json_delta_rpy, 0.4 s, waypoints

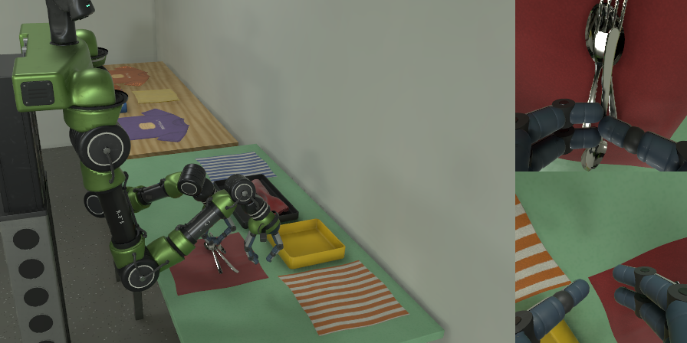R 508 -195 102, 0 1 -100, -96 28 0, 22, tips 0 -20 145, 12 19 147, -12 19 147. L 420 -25 63, 1 -14 -99, 100 9 0, 0, tips 0 6 128, 12 -7 130, -12 -7 130. Base. Camera 21 -1453 1014, 31 85 -43, 94 -33 3

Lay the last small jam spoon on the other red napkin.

{"right": {"position": {"x": 0.7, "y": 1.9, "z": 0.0}, "rotation": {"roll": -0.3, "pitch": 0.0, "yaw": -0.6}, "thumb": {"thumb_x": 0.0, "thumb_y": -0.1, "thumb_z": 0.0}, "index": {"index_x": 0.0, "index_y": 1.0, "index_z": 0.5}, "middle": {"middle_x": 0.0, "middle_y": -0.3, "middle_z": -0.1}}, "left": {"position": {"x": 0.7, "y": 1.9, "z": 0.0}, "rotation": {"roll": -0.2, "pitch": 0.0, "yaw": 0.0}, "thumb": {"thumb_x": 0.0, "thumb_y": -4.9, "thumb_z": -3.0}, "index": {"index_x": 0.0, "index_y": 2.0, "index_z": 0.0}, "middle": {"middle_x": 0.0, "middle_y": 2.5, "middle_z": -1.4}}, "base": {"forward": -0.9, "left": -29.8, "turn_left": 0.1}}
